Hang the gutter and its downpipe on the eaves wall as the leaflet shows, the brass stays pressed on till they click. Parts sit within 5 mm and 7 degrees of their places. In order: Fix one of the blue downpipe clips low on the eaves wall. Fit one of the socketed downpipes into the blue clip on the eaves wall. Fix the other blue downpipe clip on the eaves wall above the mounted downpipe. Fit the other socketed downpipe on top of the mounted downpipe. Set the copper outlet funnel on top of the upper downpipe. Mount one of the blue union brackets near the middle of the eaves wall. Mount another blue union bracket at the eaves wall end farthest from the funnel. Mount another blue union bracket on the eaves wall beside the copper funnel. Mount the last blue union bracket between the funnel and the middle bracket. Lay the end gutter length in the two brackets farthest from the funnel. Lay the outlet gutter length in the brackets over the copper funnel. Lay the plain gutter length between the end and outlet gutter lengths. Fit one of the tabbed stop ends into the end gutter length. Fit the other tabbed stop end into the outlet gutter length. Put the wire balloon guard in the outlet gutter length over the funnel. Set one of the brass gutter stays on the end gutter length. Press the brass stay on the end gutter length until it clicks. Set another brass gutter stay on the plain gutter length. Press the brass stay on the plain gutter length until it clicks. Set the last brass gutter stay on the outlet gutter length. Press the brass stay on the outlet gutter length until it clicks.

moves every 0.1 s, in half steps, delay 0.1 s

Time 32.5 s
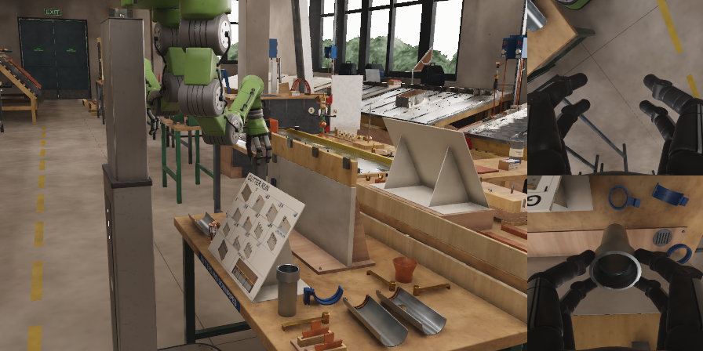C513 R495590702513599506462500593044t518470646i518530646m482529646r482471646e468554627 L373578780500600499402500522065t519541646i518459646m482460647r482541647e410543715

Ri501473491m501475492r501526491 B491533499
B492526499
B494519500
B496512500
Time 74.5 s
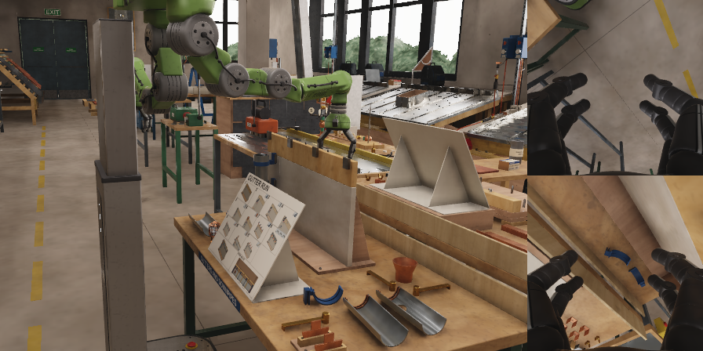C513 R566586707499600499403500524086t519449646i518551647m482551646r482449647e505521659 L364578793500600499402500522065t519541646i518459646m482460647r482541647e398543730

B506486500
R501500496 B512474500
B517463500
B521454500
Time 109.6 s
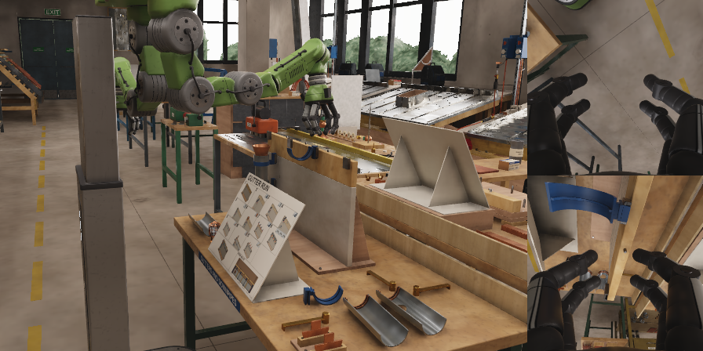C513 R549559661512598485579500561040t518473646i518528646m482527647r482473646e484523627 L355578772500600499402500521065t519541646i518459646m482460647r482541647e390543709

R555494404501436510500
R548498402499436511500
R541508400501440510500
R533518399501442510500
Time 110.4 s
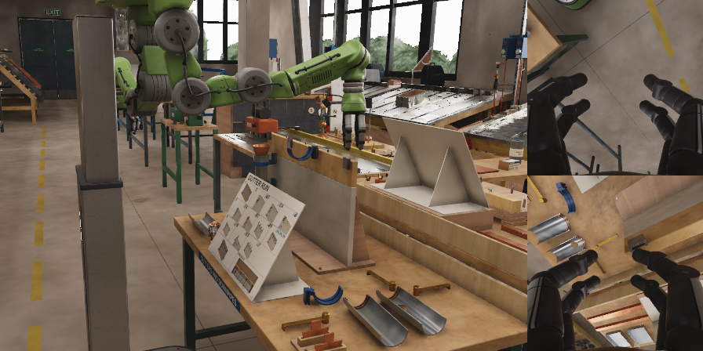C513 R566564619504600495501505600040t518473646i518528646m482528647r482472646e491521606 L355578772500600500402500521065t519541646i518459646m482460647r482541647e390543709

R496546401503454510500
R492546402503452510500
R490544401505448509500e501494460 Le500502500
R486544404507444510500e503498460
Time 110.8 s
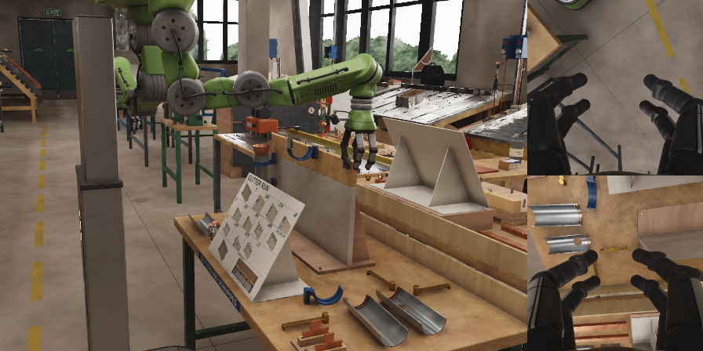C513 R565574597497600498466501594040t518473646i518528646m482528647r482472646e491523596 L355578772500600500402500521065t519541646i518459646m482460647r482541647e390543709

R480546410509442510500e503514462
R474550418509440508500e500522465
R468560432510442505500
R460574449514444504500e482534476
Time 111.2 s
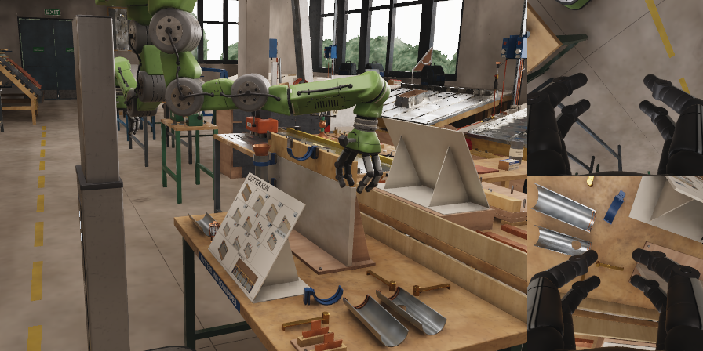C513 R561584578490599503429491570040t518473646i518528647m482528647r482472646e491524587 L355578772500600500402500521065t519541646i518459646m482460647r482541647e390543709

R454586466515446502500e476544482
R451590477515450500500e472544490
R450592486514454498500
R450594492514456498500
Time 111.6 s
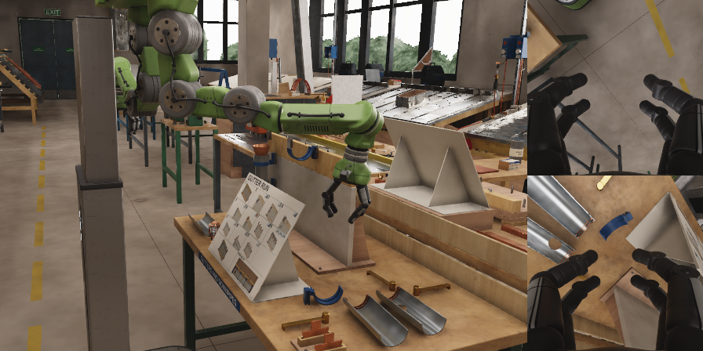C513 R551603569486599509408483535040t518472646i518528647m482528647r482472646e486533583 L355578771500600500402500521065t519541646i518459646m482460647r482541647e390543709

R449594496514458498500
R451594496513460496500
R453594497513462494500
R456588498513466494500
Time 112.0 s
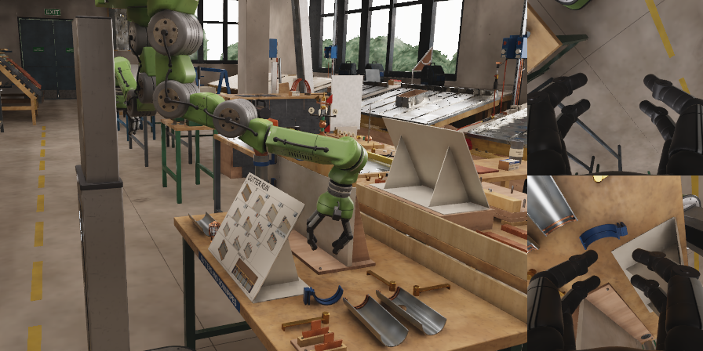C513 R540624569483598514401483501040t518472646i518528647m482528647r482472646e480541582 L355578772500600500402500521065t519541646i518459646m482460647r482541647e390543709

R467572501509480495500
R483550505503492497500
R492526502
hold
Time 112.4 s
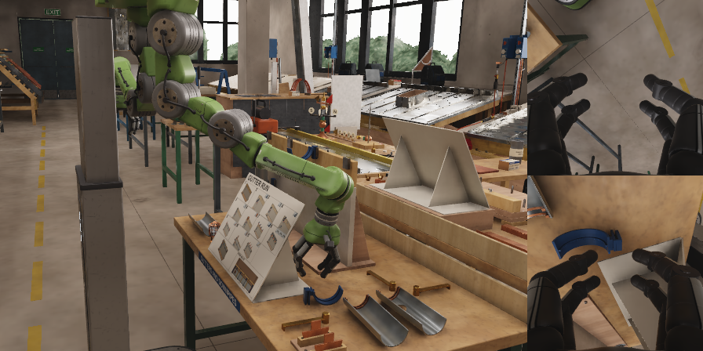C513 R534640569483597518402486484040t518472646i518528647m482528647r482472646e478547581 L355578772500600500402500521065t519541646i518459646m482460647r482541647e390543709

hold
hold
R497522509
R494546516
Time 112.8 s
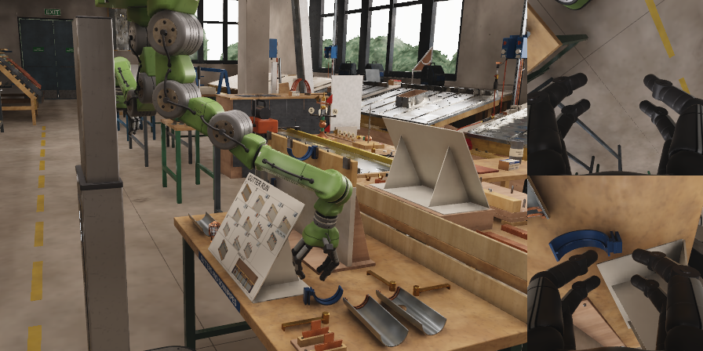C513 R533641569484597518402487484040t518472646i518528647m482528647r482472646e478548582 L355578772500600500402500521065t519541646i518459646m482460647r482541647e390543709

R494552514
R495542510
R495524506e506500498
Re504494499
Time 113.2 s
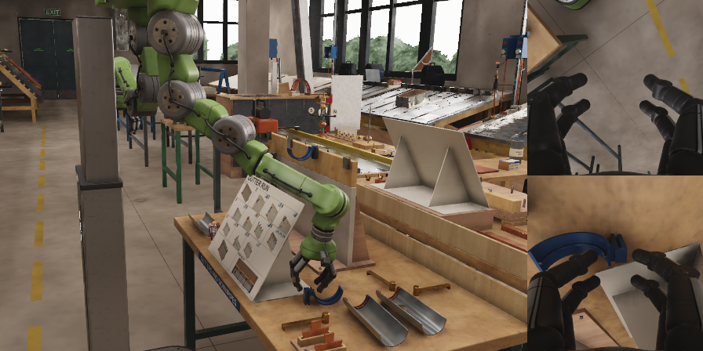C513 R532652573483597518402486484040t518472646i518528647m482528647r482472646e480551582 L355578772500600500402500521065t519541646i518459646m482460647r482541647e390543709

hold
hold
Rt500502500i500497500m500497500r500503500
Rt500508500i500492500m500492500r500508500
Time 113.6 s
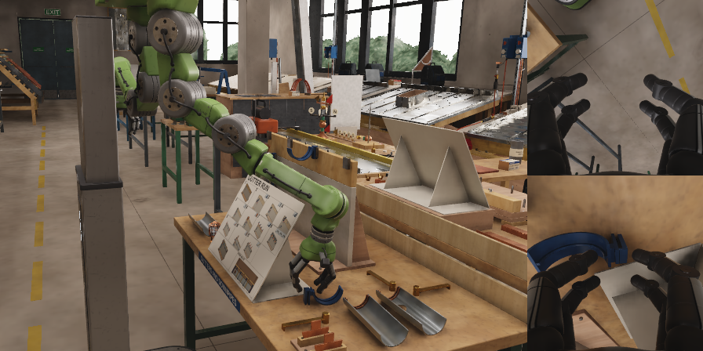C513 R532652573484597518402487484040t518473646i518528647m482528647r482472646e480550582 L355578772500600500402500521065t519541646i518459646m482460647r482541647e390543709

Rt500511500i500488500m500488500r500512500
Rt500512500i500488500m500488500r500512500
Rt500506500i500494500m500494500r500505500
Rt500514493i500478490m500482491r500518491
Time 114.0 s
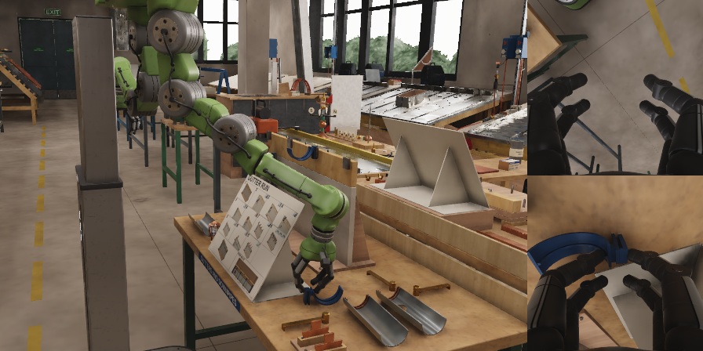C513 R532652573484597518402487484024t518481647i518521648m482516647r482484647e480550582 L355578772500600500402500521065t519541646i518459646m482460647r482541647e390543709

Rt500527484i500458474m500465477r500535477
Rt500536475i500448459m500458465r500542465
R498498499t500535477i500450462m500466473r500534473
R499484496t500537478i500448461m500465473r500535474
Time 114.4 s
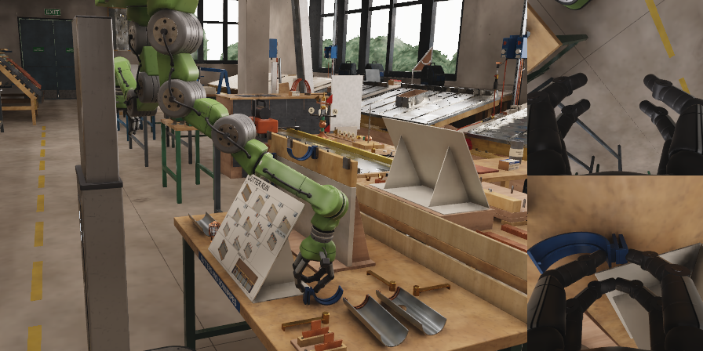C513 R532652573484597518402487484020t518484645i518520646m482505640r482495640e480550582 L355578772500600500402500521065t519541646i518459646m482460647r482541647e390543709

R503468495t500536478i500447460
R506462492
R506466492
R505478494
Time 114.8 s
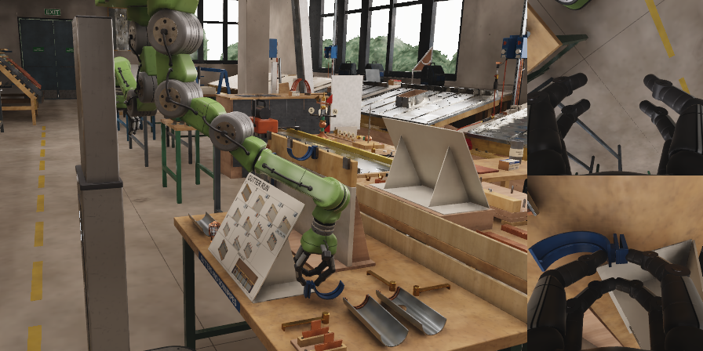C513 R533646572484597518402487484020t518484645i518519646m482505640r482496640e479549582 L355578772500600500402500521065t519541646i518459646m482460647r482541647e390543709

R501492498
hold
hold
hold
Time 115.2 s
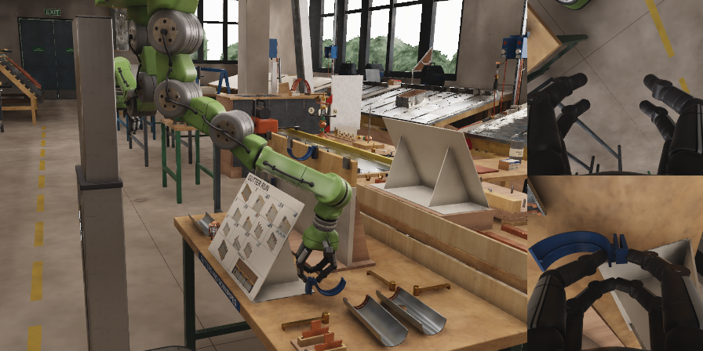C513 R534644571484597518402487484020t518484645i518519646m482505641r482496640e479548582 L355578772500600500402500521065t519541646i518459646m482460647r482541647e390543709

hold
R509480502498510501500
R521458508496520501500
R541442519490540503500
R557436531487558506500
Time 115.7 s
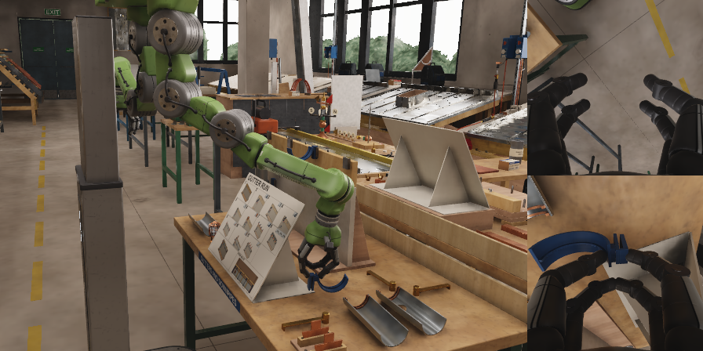C513 R536639572485597518401486491020t518484645i518519646m482505641r482496640e479547582 L355578772500600500402500521065t519541646i518459646m482460647r482541647e390543709

R568430538487566504500
R568428540485570505500
R566426541485572505500
R564424540486570502500
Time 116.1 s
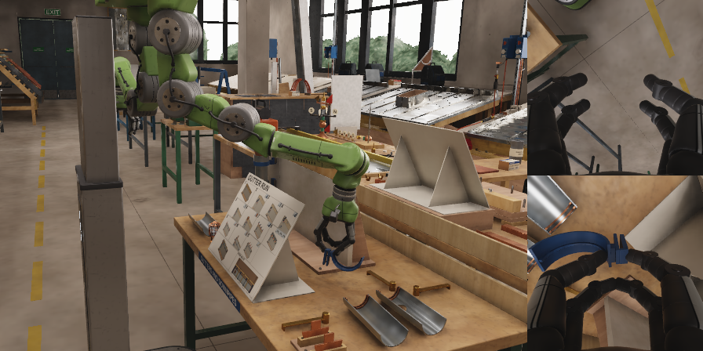C513 R550625579489598513410484540020t518484645i518519646m482505641r482496640e484543586 L355578772500600500402500521065t519541646i518459646m482460647r482541647e390543709

R562420540487570500500
R557416539487572500500
R553414539487572500500t500535479r500535473
R551412539489570499500
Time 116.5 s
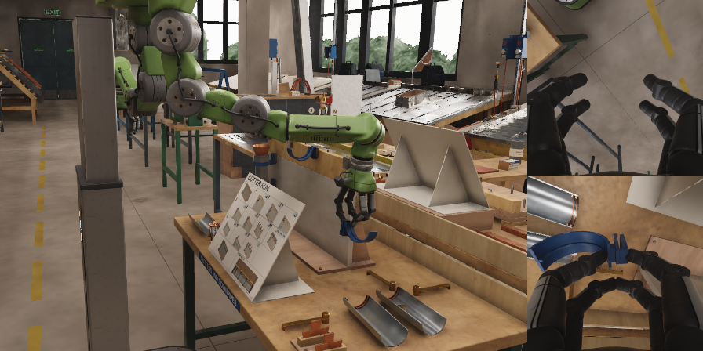C513 R564607588494600508443490582020t518484645i518519646m482505641r482496640e492537590 L355578772500600500402500521065t519541646i518459646m482460647r482541647e390543709

R547412540491570497500
R542410542490572495500
R532408545491572492500
R525406549491572490500
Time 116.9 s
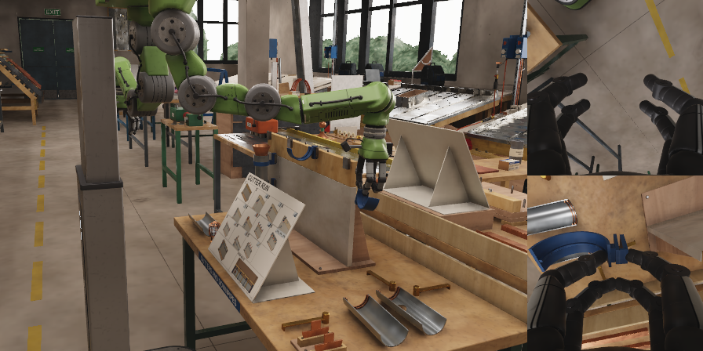C513 R575588597498600501494498600020t518484645i518519646m482505641r482496640e499530595 L355578772500600500402500521065t519541646i518459646m482460647r482541647e390543709

R511408551493572490500e510464533
R496412551495572489500e499470532
R474424554496572487500e482486532
R454438555496570487500e464496534 Le500502500
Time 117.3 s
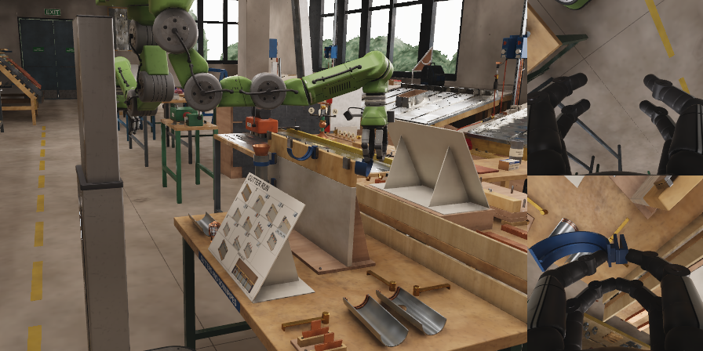C513 R579568608506600494547502588020t518484645i518519646m482505641r482496640e501523602 L355578772500600500402500521065t519541646i518459646m482460647r482541647e390543709

R436446552496568487500
R429458548496564487500
R439476541499550488500
R458494529500536492500
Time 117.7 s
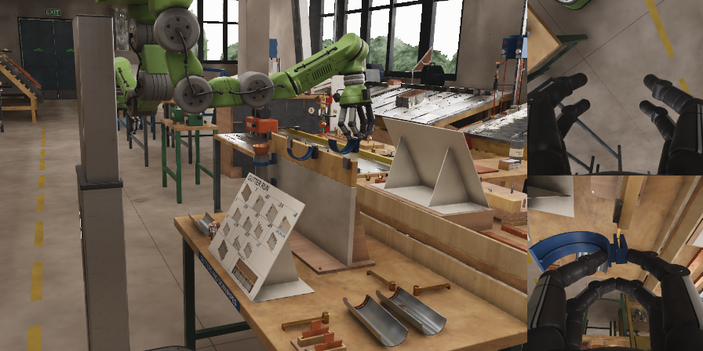C513 R567556620512598487584497553020t518484645i518519646m482505641r482496640e491524609 L355578772500600500402500521065t519541646i518459646m482460647r482541647e390543709

R482516516499520498500
R500530506
R504524499
Ri500447459
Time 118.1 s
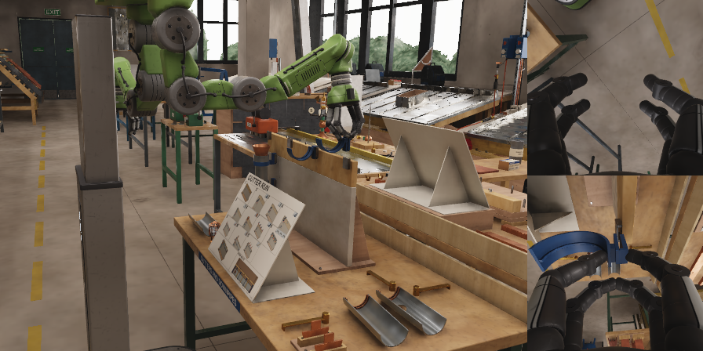C513 R562558625514598484592493538020t518484645i518519646m482505641r482496640e487527611 L355578772500600499402500521065t519541646i518459646m482460647r482541647e390543709

hold
hold
hold
hold
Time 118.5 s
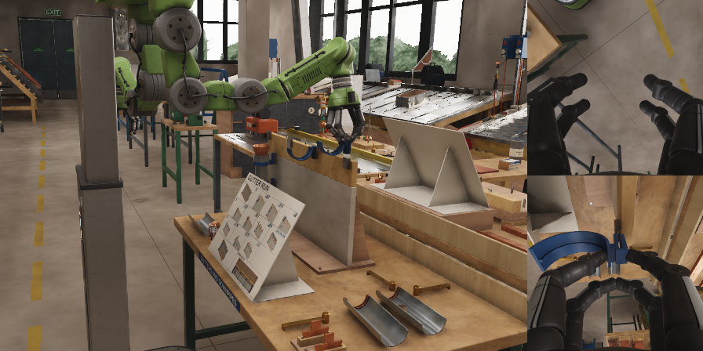C513 R562559625513598484592494538020t518484645i518519646m482505641r482496640e487528611 L355578772500600500402500521065t519541646i518459646m482460647r482541647e390543709

R499502498
R499506496
R497510497
R497510497
